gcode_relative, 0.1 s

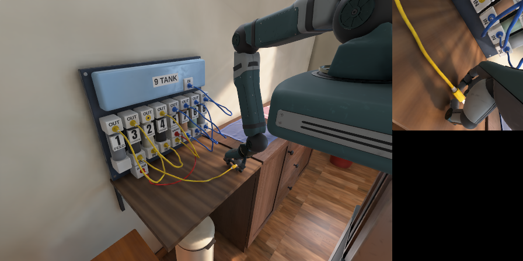R 384 -125 -1, -2 -23 -97, 100 -7 0, 11, tips 17 29 107, 18 65 108, 7 44 74. Camera 13 476 550, 64 -62 -45, -70 -71 -2

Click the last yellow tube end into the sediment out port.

G91 G1 X0.0 Y0.0 Z0.0 A0.0 B0.0 C0.0 S4.1
M100 (thumb) 0.1 2.6 0.0
M100 (index) 0.0 -2.4 0.1
